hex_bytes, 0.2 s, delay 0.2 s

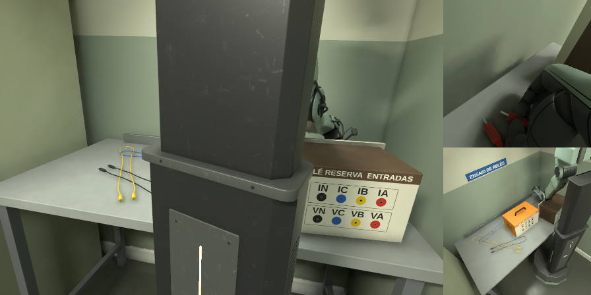R 541 417 862, 34 94 3, 10 0 -100, 0, tips 23 43 127, 25 66 130, 8 52 84, -13 48 74. Base. Camera 1271, 1 31 95, 100 -4 0

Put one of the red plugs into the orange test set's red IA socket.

78A70866483A78F708FFF7FD7DA81D7FB82581E8008007E18008077E8800800800
